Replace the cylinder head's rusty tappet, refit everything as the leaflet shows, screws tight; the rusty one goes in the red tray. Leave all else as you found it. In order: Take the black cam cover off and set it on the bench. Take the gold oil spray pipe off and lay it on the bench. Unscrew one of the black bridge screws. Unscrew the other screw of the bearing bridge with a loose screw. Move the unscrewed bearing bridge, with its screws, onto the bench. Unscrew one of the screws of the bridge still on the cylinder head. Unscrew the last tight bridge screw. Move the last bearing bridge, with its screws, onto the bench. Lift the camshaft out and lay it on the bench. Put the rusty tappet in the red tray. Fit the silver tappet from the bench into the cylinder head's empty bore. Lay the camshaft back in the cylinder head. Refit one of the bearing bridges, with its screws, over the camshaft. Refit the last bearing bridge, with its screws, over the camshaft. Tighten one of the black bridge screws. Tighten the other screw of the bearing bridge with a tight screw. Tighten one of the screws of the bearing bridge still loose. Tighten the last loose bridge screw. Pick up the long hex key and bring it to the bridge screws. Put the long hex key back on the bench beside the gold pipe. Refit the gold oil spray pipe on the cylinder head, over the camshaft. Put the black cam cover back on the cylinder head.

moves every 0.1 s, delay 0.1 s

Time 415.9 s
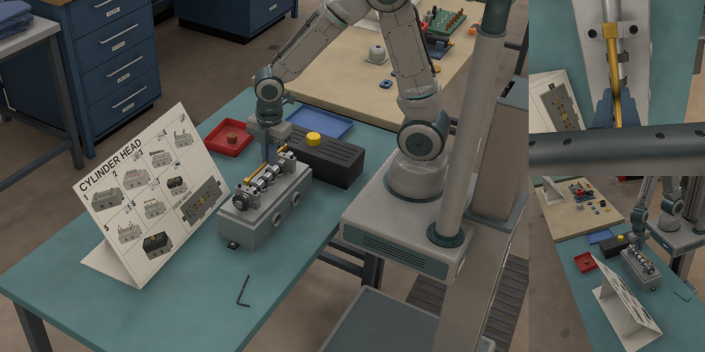C538 R506745581500600500583500445009e573624579

hold
hold
hold
R502501500501500501500
R502502499
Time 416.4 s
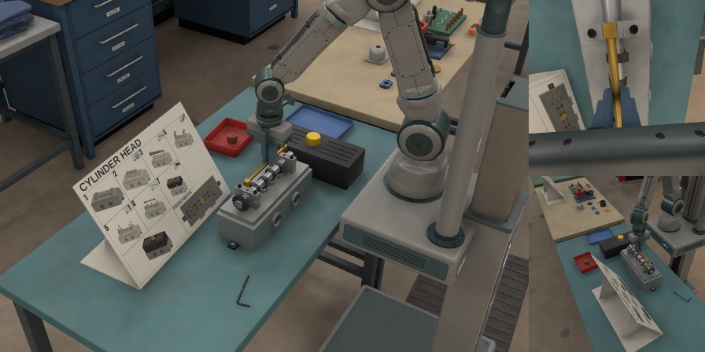C538 R507745581500600500583500445009e573624580

R502504499
R502505500
R502506500
R502506500
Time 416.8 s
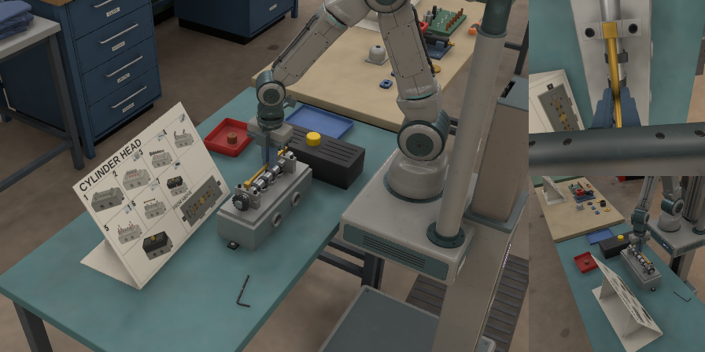C538 R507746580499600501583501445009e572624579

R501506500
R501506500
R502505500
R502505500
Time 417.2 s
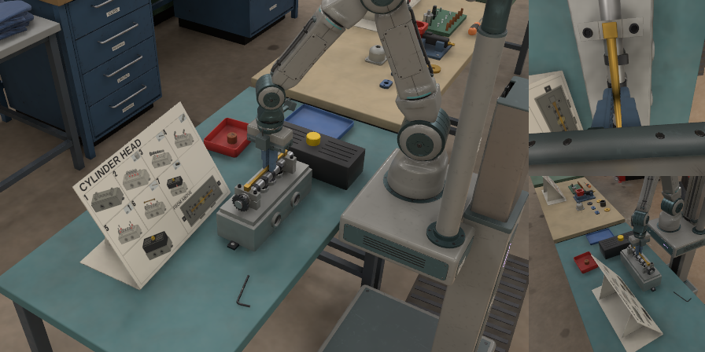C538 R507749580499600501583501445009e570625580

R502500500
hold
hold
hold
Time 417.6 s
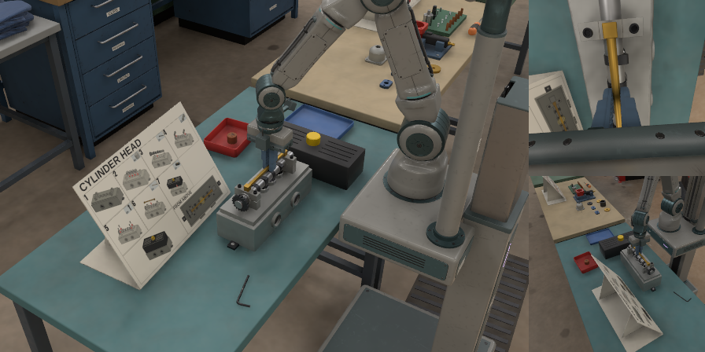C538 R507749580499600501583501444009e570625580

hold
hold
R501500500500500500517
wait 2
R502500501
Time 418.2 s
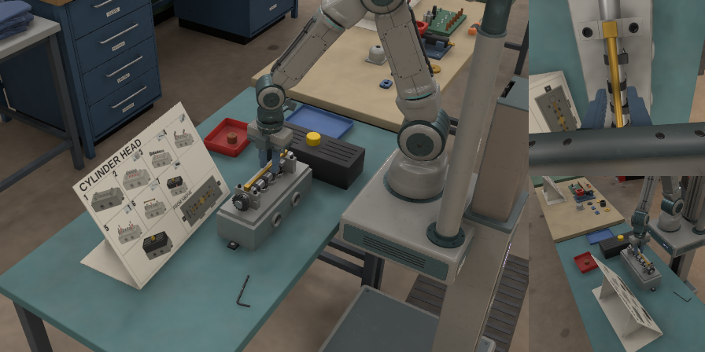C538 R507749580499600501583501444026e570625580

hold
hold
hold
R502491501500502501500
R503482503500505501500
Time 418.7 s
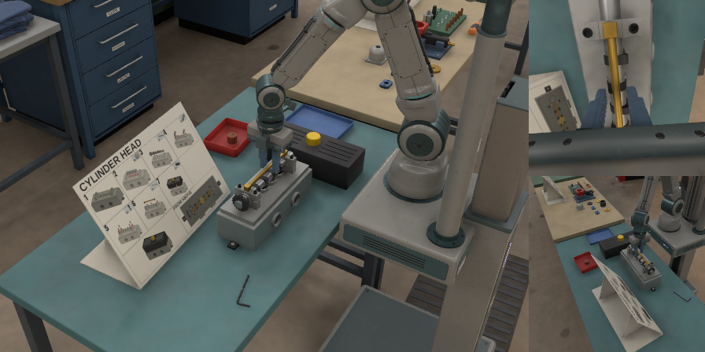C538 R507749580499600501583501444026e570625580

R508480509500511500500
R513485518499517500500
R520490528499523500500
R527493537500529500536
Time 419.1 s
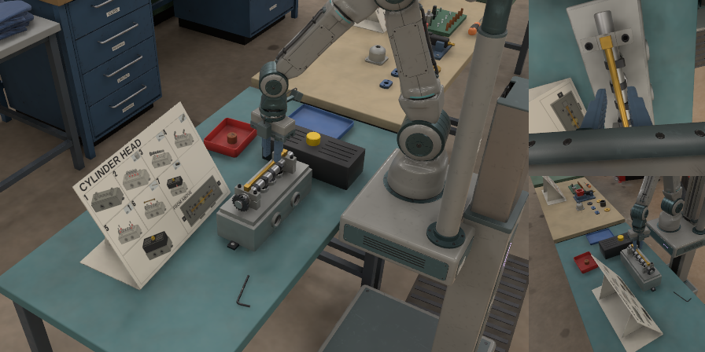C538 R509741584499600501573501432026e578622578

R532497545500535500500
R534501550499539500500
R536505553499540500500
R536507552500540500500
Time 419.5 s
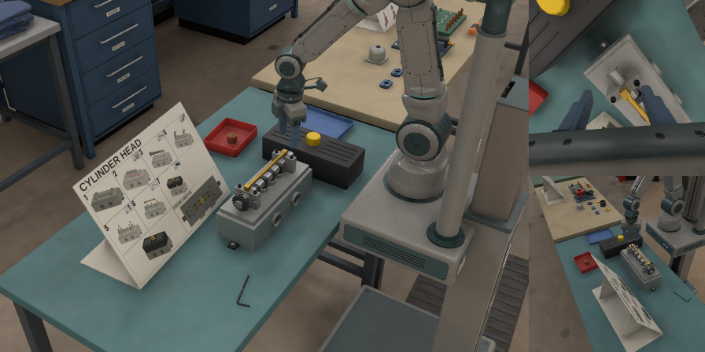C538 R522739603499600500530501405062e585621579

R533510547500538499500
R529513542500534499500
R524518535500529500500
R519521526500524500500
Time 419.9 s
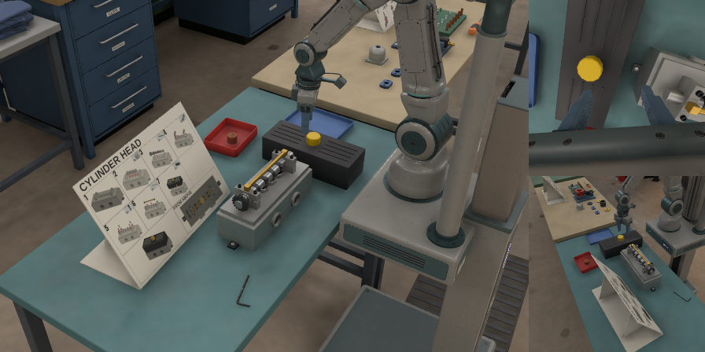C538 R536743623500600500473500404062e585621584

R512521515500519500500
R506518507500514500500
R503511502500507500500
hold
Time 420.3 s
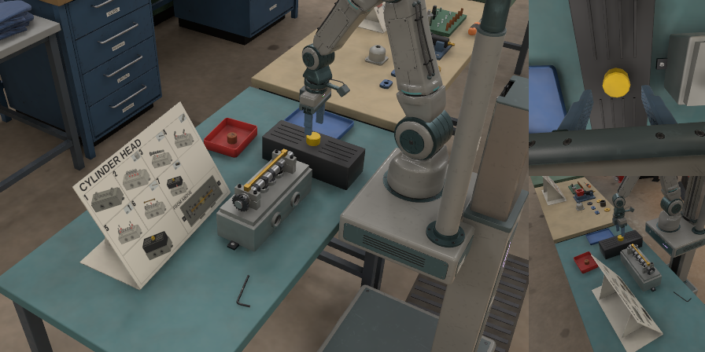C538 R541752632500600499446499416062e580624591

R502500497501500500500
hold
hold
R501507501
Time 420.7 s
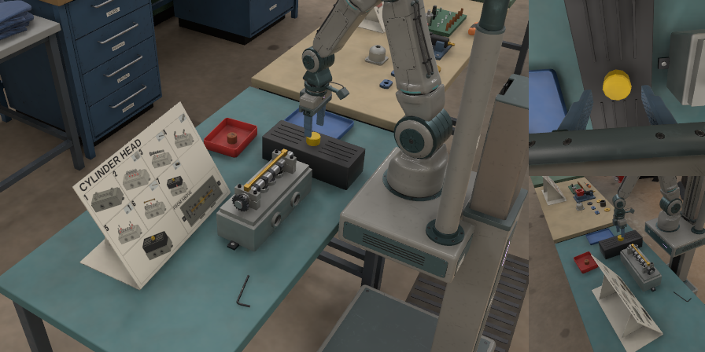C538 R541753631500600500444500417062e580624590

R501515502
R501519503
R502519504
R502515503
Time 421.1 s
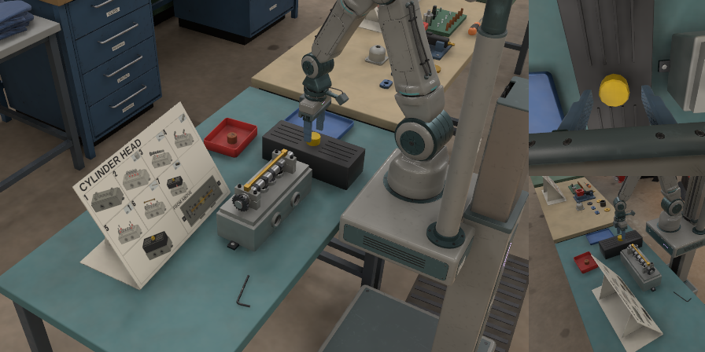C538 R541757630500600500444500417062e576626594

R502511501
hold
hold
hold
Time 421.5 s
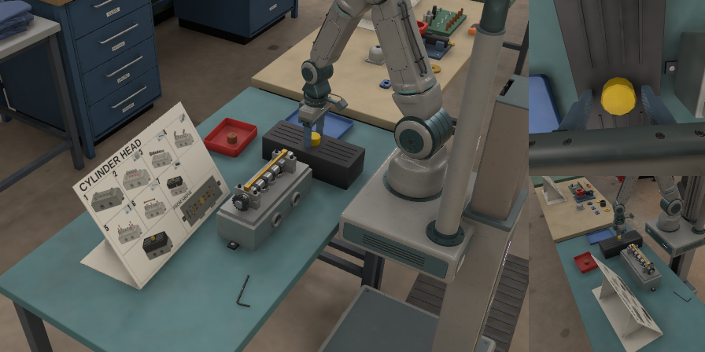C538 R541762632500600500444500417062e574628597

R501500496
R501501499500500500460
R501501501500500500460
R501501502500500500460
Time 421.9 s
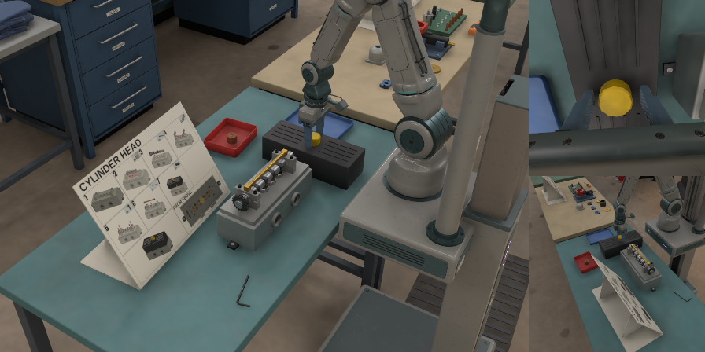C538 R541762631500600500444500417043e574627596

R502501502500500501490
R502501502500500500490
R502501501500500500490
hold
